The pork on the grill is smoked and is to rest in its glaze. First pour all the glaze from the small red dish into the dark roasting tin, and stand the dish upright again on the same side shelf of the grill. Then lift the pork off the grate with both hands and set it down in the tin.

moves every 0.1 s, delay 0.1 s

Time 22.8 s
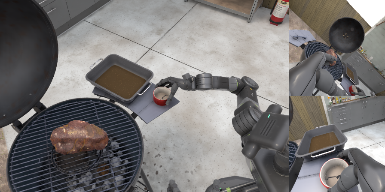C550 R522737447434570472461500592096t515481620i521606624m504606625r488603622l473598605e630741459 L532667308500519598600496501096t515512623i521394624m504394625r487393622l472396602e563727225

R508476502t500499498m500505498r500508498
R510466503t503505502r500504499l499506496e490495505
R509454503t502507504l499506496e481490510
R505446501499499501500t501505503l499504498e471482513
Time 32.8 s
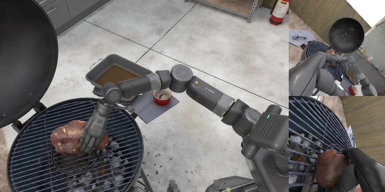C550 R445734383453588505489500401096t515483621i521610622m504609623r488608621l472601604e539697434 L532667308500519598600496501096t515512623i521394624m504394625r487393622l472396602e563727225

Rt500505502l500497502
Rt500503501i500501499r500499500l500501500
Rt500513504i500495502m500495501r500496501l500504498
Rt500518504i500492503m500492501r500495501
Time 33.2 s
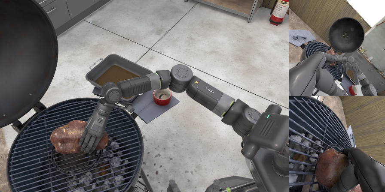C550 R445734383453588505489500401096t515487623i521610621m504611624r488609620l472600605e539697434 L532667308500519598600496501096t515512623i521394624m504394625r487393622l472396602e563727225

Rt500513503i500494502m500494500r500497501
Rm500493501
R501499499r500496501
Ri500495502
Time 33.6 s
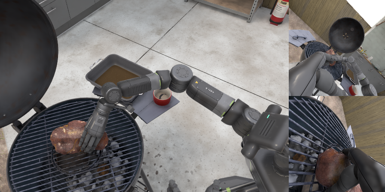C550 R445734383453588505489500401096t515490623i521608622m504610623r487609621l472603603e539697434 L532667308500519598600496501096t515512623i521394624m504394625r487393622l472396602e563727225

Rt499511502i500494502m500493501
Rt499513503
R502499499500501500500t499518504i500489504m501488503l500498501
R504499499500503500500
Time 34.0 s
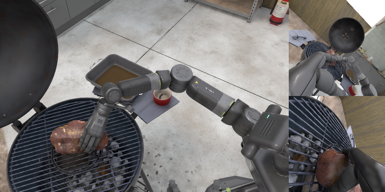C550 R445734383453588505489499401096t515490623i521608622m504610623r487608621l472603603e539697434 L532667308500519598600496501096t515512623i521394624m504394625r487393622l472396602e563727225

R507499498501507500500t499520504i500488504r501496501
R511499497501511500500
R514499496501514500500t502519504
R516499497501517500500
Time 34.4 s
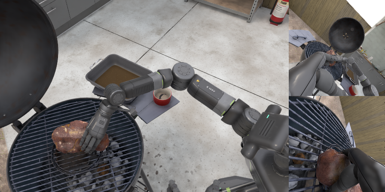C550 R448733382454588510477499403096t513492624i521608623m504610624r487608621l472601604e542695437 L532667308500519598600496501096t515512623i521394624m504394625r487393622l472396602e563727225

R517499496501518500500e510483507
R518500496501518500500t503517504m500487502r500495502
R517499496501518500500
R516500496501519500500
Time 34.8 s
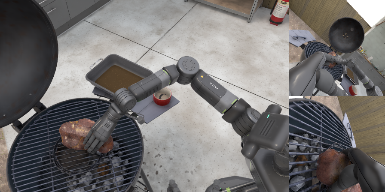C550 R455733381458588522453499412096t514492624i521608623m504609625r487608621l472601604e546689440 L532667308500519598600496501096t515512623i521394624m504394625r487393622l472396602e563727225

R516500496501519499500t503517504m500488502r500494502
R516500497501519499500
R516500498501519499500e501486494
R515500498501519500500e499489493
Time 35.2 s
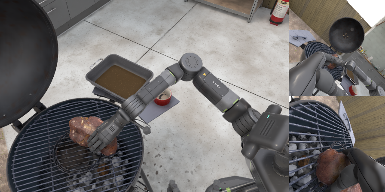C550 R460733380465588531433500425096t515491624i520608623m503609625r487607622l472601604e548684440 L532667308500519598600496501096t515512623i521394624m504394625r487393622l472396602e563727225

R514500497501518500500e497495494
R514500497500519500500t500517503r501493502e494500493
R514500498500519499500e494498492
R514500499500519499500e494492488
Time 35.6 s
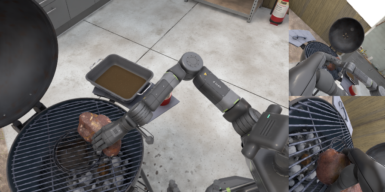C550 R465733380472588538418499443096t514494625i521608623m503610625r487608622l472601604e547683438 L532667308500519598600496501096t515512623i521394624m504394625r487393622l472396602e563727225

R514499499501519499500e493491486
R514499500501519499500e494491487
R513500500501518499500
R512500500501517499500
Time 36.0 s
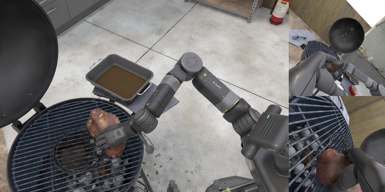C550 R469733380480588543408499461096t515494625i521608623m504609625r487607622l472601604e545679434 L532667308500519598600496501096t515512623i521394624m504394625r487393622l472396602e563727225

R511500500501514499500
R509500500501511498500
R506500500500507498500
hold
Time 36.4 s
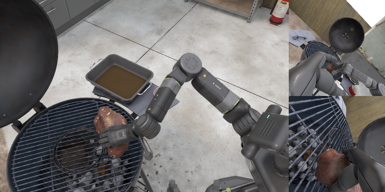C550 R472733380487588545403499474096t515493624i521607623m504609625r487607622l472601604e544678431 L532667308500519598600496501096t515512623i521394624m504394625r487393622l472396602e563727225

R502500501500502499500
hold
hold
hold
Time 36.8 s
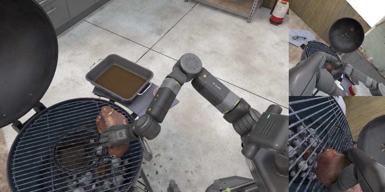C550 R472733380488588546403499475096t515493624i521606624m503608625r487606622l472601604e544678431 L532667308500519598600496501096t515512623i521394624m504394625r487393622l472396602e563727225

Lt517491502i501493497m500497500
R501500500t499515503m501490501 Lt548461497i502480490m500484497r499493498l499498499
Lt560431479i504471482m500471491r498479491l496494496
Lt540411459i505468475m500462481r496474486l492488490
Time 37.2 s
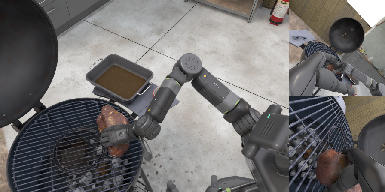C550 R472733380488588546403499476096t515491624i520606624m503607625r487605623l472601604e544678431 L532667308500519598600496501087t560480621i523378616m504379623r487385619l471394601e563727225

Lt501419455i504480482m500469480r496472481l490486487
Lt482448469i502490489m501484488l492487487
Rt498517503i500492503m501491501r501496501 Lt481475485i501495494m501492493r499490491l495491490
Lt489491495r499496495
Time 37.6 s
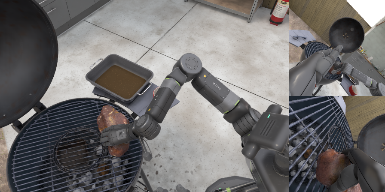C550 R472733380488588546403500476096t515491624i520606624m503607625r487605623l472601604e544678430 L532667308500519598600496501031t562400576i526360602m505348604r483358601l462381590e563727225

R501499500500500500500 Lt493496498m500498498
Ll499497496
Lm500500499r500499499
Lm500500499
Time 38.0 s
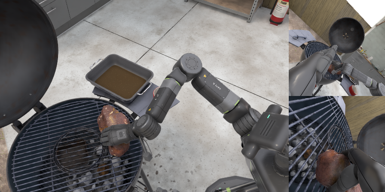C550 R472733380488588546403499476096t515490624i520605624m503606626r487604623l472601604e544678431 L532667308500519598600496501028t555396574i526360601m505347602r482355597l461380589e563727225

Rt498515503i500494501m501494500r501498500
R500500499t499506502i500498501m500498500r500499500 L498501502502500499500
Rt499500500i500501500m500501500r500501500 L494504504503500496500
Rt500501500i500502499m500502499r500502499l500501499 L488509508506501491500
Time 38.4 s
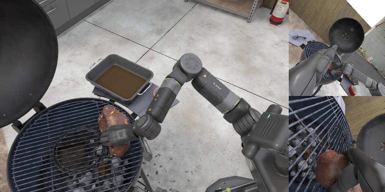C550 R472733380488588546403499477096t515487623i520605624m503606626r487604623l472601604e544678431 L531667308500517599600494501028t555396574i527360601m505347601r482355597l461380589e563728225

R500500499t500501500i500503499m500503499r500503499l500502498 L482512512508501486500
R500500499t500501500m500503498r500503498l500504498 L478514515510501483500m500500501
R500499499500499499500t500498499i500505497m500505497r500505498l500506497 L478514516511500483500
R501495499t500490494i501510494m501510494r500508495l500511493 L477515515511500482500
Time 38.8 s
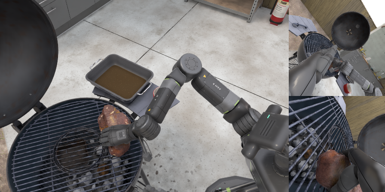C550 R472734380488588546403500476096t515486622i520609623m503609624r487607621l472606601e543678430 L523672314503504600596474498028t555396574i527360601m505346602r482355597l461380589e560733230

R502489498t500486491i502516487m501513491r500516490l499513489 L477515516511501482500
R503478495t500486490i502516488 L477513515511501482500
R503468492t499493495i501508493r500509494l500506495 L478512516511500483500
R502457492500499499500t500499499i500501499m500502499r500502499 L478512515511500483500
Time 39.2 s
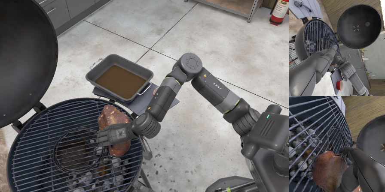C550 R473727378489588545403500476096t515470612i521624612m504622615r487623612l471616593e544676429 L514677320504489599587452491028t555396574i527360601m505347602r482355597l461380589e558738237

R501450495498498498500t500501501i500498502e506482492 L478512516511501483500
R495456508495495495500t500501501l500501499 L478512516511501482500
R488470523491492492500l500501499 L479510516511500482500
R483485536488490489500 L478512516510500482500
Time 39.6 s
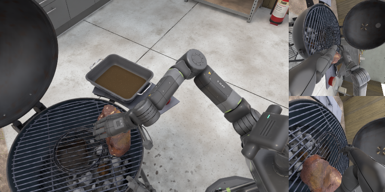C550 R471711380492591540405504469096t515472614i521622614m504623615r487622612l472618591e547672431 L505681326500473596574435482028t555396574i527359601m505347602r482355597l461380588e556743244

R481491541487489488500 L477513517511501482500
R481494542487489488500 L478513516511501482500e497506513
R481495540488489489500 L479513516511501483500e498500503
R482495538489490490500 L479514515511500483500e499496499
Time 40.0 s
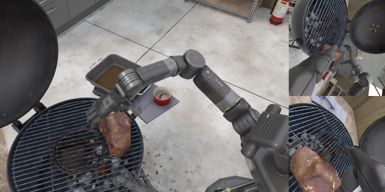C550 R462709397504598520413513453096t515472614i521622614m504623615r487622612l471619591e547679436 L494687334493459591554422469028t555396574i527359601m505347602r482355597l461379588e554745250

R483495535490490490500 L479516514511500483500e499498502
R487495528491492492500 L479518515511500482500e498498503
R491497519494494494500 L479520516511501482500e497497503
R496498509 L479520515510501482500e496500508
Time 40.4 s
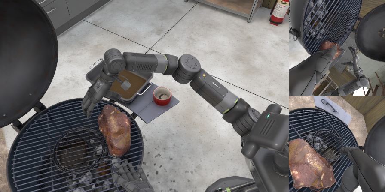C550 R458708407513599510420516443096t515472614i521622614m504623615r487622612l471619591e542682431 L485694340482449584534417457028t555396574i527359601m505347602r482355597l461379588e554744250

L480519514510501483500e497505516
R502498500 L484517512508500486500e497507518
L489511510506500490500
R502499500500500500500 L495505504503500495500
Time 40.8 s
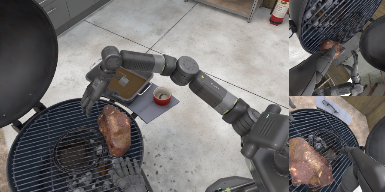C550 R458708408513599511420517443096t515472614i521622614m504623615r487622612l471619591e541682430 L479700344473445579519417448028t555396574i527359601m505347602r482355597l461379588e553746255

hold
hold
hold
hold
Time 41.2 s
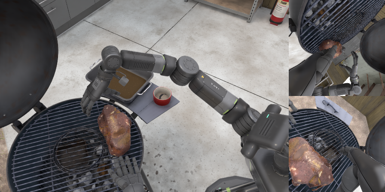C550 R458708408513599511420517442096t515472614i521622614m504623615r487622612l471619591e541682430 L478700344473445579518417448028t555396574i527359601m505347602r482355597l461379588e553746256

hold
hold
L502497499
hold
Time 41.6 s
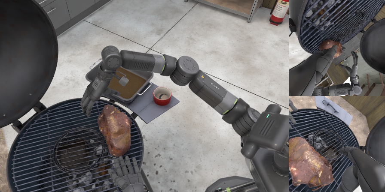C550 R458708408513599511420517442096t515472614i521622614m504623615r487622612l471619591e541682430 L478700344473445579519417448028t555396574i527359600m505347602r482355597l461379588e553746256

hold
Ll500498497
hold
hold
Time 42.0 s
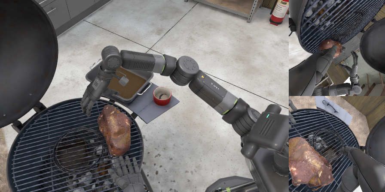C550 R458708408513599511420517442096t515472614i521622614m504623615r487622612l471619591e541682430 L479700344473445579519417448028t555396574i527359600m505347602r482355597l461379588e553746256

R503503500500501500500 L502500499
R505509501499502501500 L502501500
R507520502499503501500 L501503500
R507528503499503500500 L501503501
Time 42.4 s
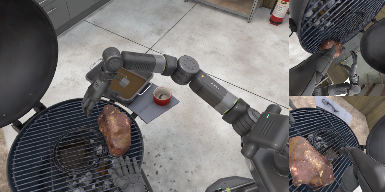C550 R459712408512599509419515444096t515472614i521622614m504623615r487622612l471619591e543684434 L479701344473445579519417448028t555396574i527359600m505347602r482355597l461379588e553746256

R506534502500502500500e505514515 L500505501
R504533501e505512512 L500507502
R503533499 L500509502501500500500
R502531499t500503501i500497502m500497502r500496502l500497503 L501511502
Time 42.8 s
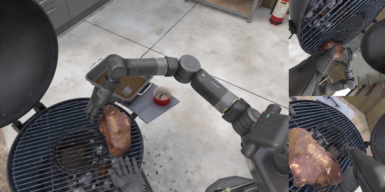C550 R460727409512599509418516446096t515472614i521622614m504622615r487622612l471619591e546689440 L478704345473444579519417447029t555396574i527359600m505347602r482355597l461379588e554748257

R501526499t500505503i500494504m500495504r500494504l500495504 L500513503501501500500
R501516499m500495504l500495504 L500514504
R501507499t500504503i500495504m500495504r500496503l500495504 L500513504
Rt501500500i500496503m500494503r500495503l500496504 L500512503
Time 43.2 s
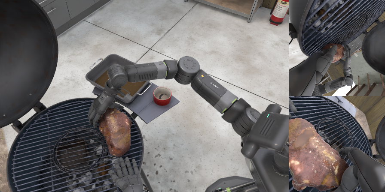C550 R460732409512599509418515446096t514475616i521616618m504617619r487617616l471613595e546692442 L478709347474444578518417447029t555396574i527359600m505347602r482355597l461379588e555751259

R501503500t501498498i500495503m500494503r500495503l500495504 L500512502500500499500
Ri500493504m500494503r500495503l500495504 L500509502
Rt501498499m500496503r500495503l500496503 L500506501
Ri500494503m500496503r500495503l500496503 L500504501
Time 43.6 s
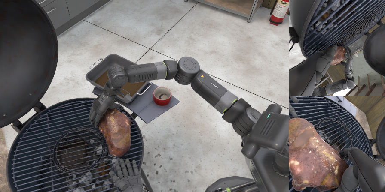C550 R460733409513599509418516446096t515474615i521610622m504610623r487611620l471608600e546692441 L478713347473444578517417447029t555396574i527359600m505347602r482355597l461379588e556753260

Ri500498501m500495502r500495502l501494503 L500503501
Rm500494501r500495501l501495503 L501502501
R502502500m500495500r500495500 L500501503
Rm500495500r500495500l500501500 L499500505
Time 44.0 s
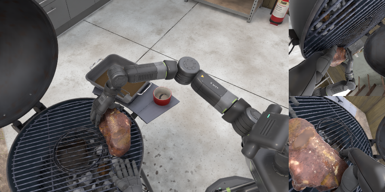C550 R460732409513599509418516446096t515473614i521610622m504604625r487603621l472602604e546692441 L477715348473444578517417447029t555396574i527359600m505347602r482355597l461379588e556754260

Rm500494500r500495500l500499501 L498499508
Rt501505503i500494502m500498501r500497500l500498501 L498498509
Rt501507503m500498501r500499500 L498499511
L497499512
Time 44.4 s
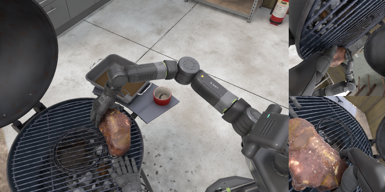C550 R460732409512599509417516446096t515477617i521609623m504603625r487600621l472600605e546692441 L476715352473444579517417447029t555396574i527359600m505346602r482355597l461379587e555753263

Rt500503501i500494502m500496500 L497499513
L497500515m500501500
L497500515
L498500514
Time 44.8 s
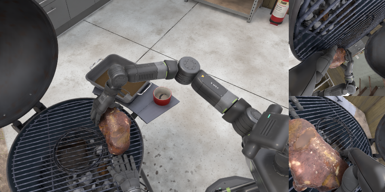C550 R460733410512599509417515447096t512478616i519608623m503603625r487600621l472600605e546693442 L474715355473447580516415450028t555396574i527359600m503347601r482355597l461379587e553751265

L500499512i500498497m501501501
Rt505501501
Rt504502502i502495502m502498501 Lm502500501
hold
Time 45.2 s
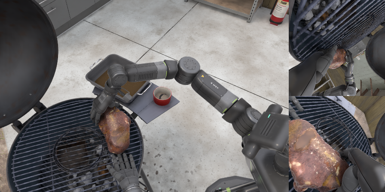C550 R459733410512599509417515447096t511477616i518608623m502603625r487600621l472600605e546693442 L474715356472448581516414451028t555396574i526359601m504348602r482355597l461378587e552750266

hold
hold
R503501493 L501499507
R503500493 L501498507
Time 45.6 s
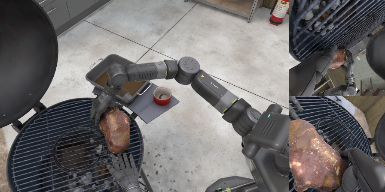C550 R459733411512599509417515447096t509475615i518608623m502603626r487600621l472600605e546693442 L474715356472448581516414451028t555396574i526359601m504347602r482355597l461378587e552750266

Lm502499500
R503499493 L502496507
R504498493 L502496507m503499500l500500499
R503496493 L502493508m503499499l499499498
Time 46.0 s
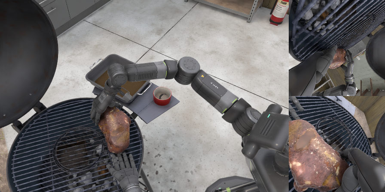C550 R459733411513599509417515447096t510475616i518608623m502603626r487600621l472600605e546693442 L474715356472448581516414451029t555396574i526359601m504345601r482355597l461378587e552749266

R503493493 L501491508m502501501l499500499
R503490493t505507503i503494502m502497500 L502487509506500503500l500499499
R503487493 L502485508m502502503l500499499
R503485493t503509504i503493503m502496500 L502483508m502505506
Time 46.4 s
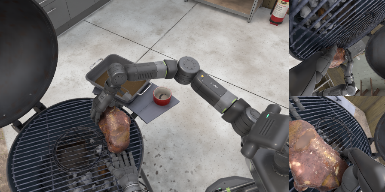C550 R459731411513599509417516447096t512475615i519609623m502604625r487600621l472600605e546692442 L473712357472448581516414451032t555396574i526359601m504339592r482355597l461379588e551748267

R503484493t501510504i502492503m502494500 L502482508507500503500m502506509l500499498
R503485494500499500500t500510504i502490503 L502482507m502509513l499498497
R503486494t499509504i502488504m502492501r501497501 L502482505m502511516
R504488494t501511505 L503483504m502514520r501503504l499498497
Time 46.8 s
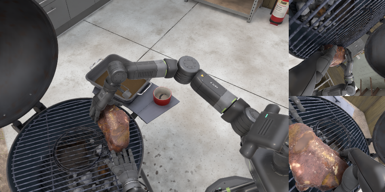C550 R459728411513599508416515447096t510477616i519609623m502605625r487601622l472600605e546691442 L473708359473448581515415450034t555396574i526359601m504335584r482352594l460379588e550746268

R504490493 Lm502515521r501504505
Rt502511505i501488504m503491501 Lm502518524
Lm503520525r501504505
Rt501510504i501487504m503491500r500497500 Lm503521525r501504505
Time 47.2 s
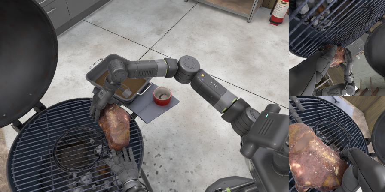C550 R459728411513599508416515448096t510481618i519607623m502602626r488599622l472600605e547691442 L473708359473448581515415450033t555396574i526359601m504336587r482354596l460380588e550745268

R503493493t502511504 L502490504m503523526e500503508
R503491494t503513504i501486504 L502487506m502524526e499501507
R504488496 L503484508m502525527r501502502e498498507
R505483498t503513504i502485504m503490500 L504479511508500504500m502526527e497494508
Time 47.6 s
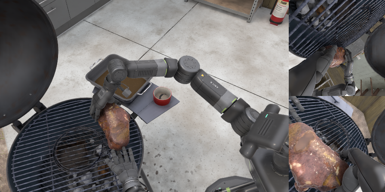C550 R459726412513599508416515448096t510486620i518607624m502602626r487598622l472600605e547691442 L473707359473449581515414451032t555396574i526359601m505339591r482357600l460380588e549743266

R507479502t502510503i502484504m503489500r501497500 L506474515m502527527e496492511
R508477507t502510503i502483504 L507471520509500504500m502528527r501501500e495491514
R509478512 L508473526m502529528r501500499e494490517
R509481516t502513504i502483504m503488500r500498500 L508476530m502530528r501499498e494489518
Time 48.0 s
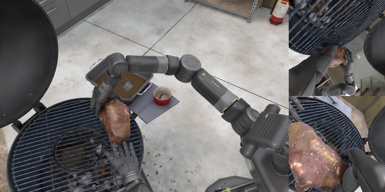C550 R461721417512599508416515448096t509486620i518605624m502601626r488598622l472600605e548689442 L475702364473448581515415450031t555396574i526359601m505341593r482358600l460380588e547737266

R509483519t506519505i502485504m502491500r500501500 L509478533509499504500m502530528r501498498e495489519
R510487521 L510482535510499504500e495490520
R510490522t507520505i502483504 L511485537r499498499e496490522
R511493522t507519504r500498500 L511487538510500504500e496490524
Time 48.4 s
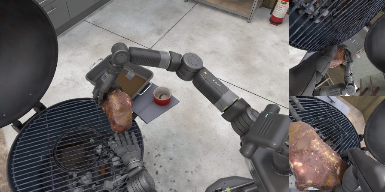C550 R463718430513599507416515448096t509489621i518606624m502602626r487599622l472600605e550689445 L477699376473448581516415450031t555396574i526359601m505342596r483355598l460379588e544728269

R510493523 L511487539e496490527
R510493523 L512487539e497491529
R510493522r500499500 L513486539510500504500e498494532
R510493523 L513485539m499529526e500497535
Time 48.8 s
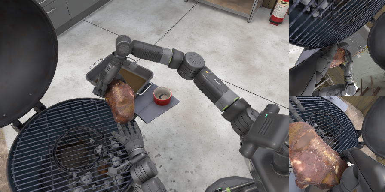C550 R466718441513599507416515447096t513492623i518607623m502602626r487598622l472600605e552690447 L479699387473447581516415450031t555396574i526359600m508341595r482355598l460379588e542718274

R510493523t503517502r500501500 L514486540511500503500e501500538
R510494523 L514485541e502505540
R509494522 L514486539511500503500m497530527e503510541
R508494518r500498500 L514486536m496530527e504514539
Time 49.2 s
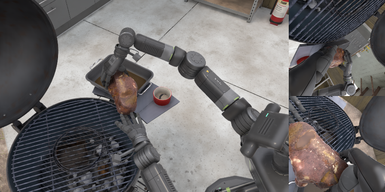C550 R469718454513599507416514447096t513492623i518607623m502602626r487599622l472600605e553690447 L481700399473447580516415449031t555396574i526359600m507341595r482355598l460379588e542711282

R507493513 L513485531m496530527e505516536
R506493506 L512485525e504520531
R504494501r500501500 L511485519m497531527e504524527
R502494496 L509486514e503526522
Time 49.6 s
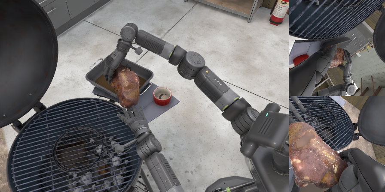C550 R471718461513599507416514447096t513492623i518607623m502602626r487598621l472600605e552689446 L483700406473447580517415449031t555396574i526359600m505341595r482355598l460379588e543709289

L509485510511501504500m497531527e503526518
Rr500499500
hold
L509485508511500503500
